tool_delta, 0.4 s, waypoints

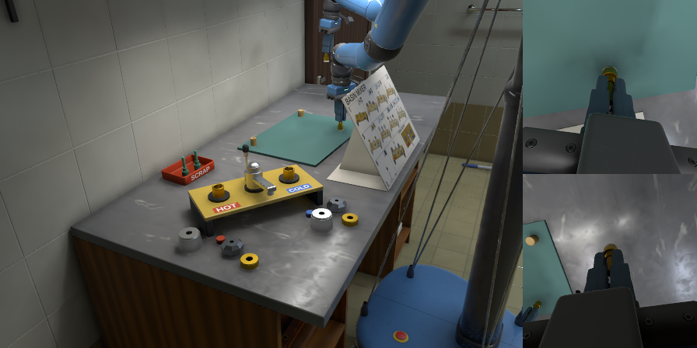R 250 367 1836, -12 99 9, 56 0 83, 7. L 257 541 1492, 0 100 0, 84 0 54, 8. Base. Camera 601, -2 45 89, 100 5 0

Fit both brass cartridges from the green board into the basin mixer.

R500500500500500500493 L503477444500500500492 B500500500
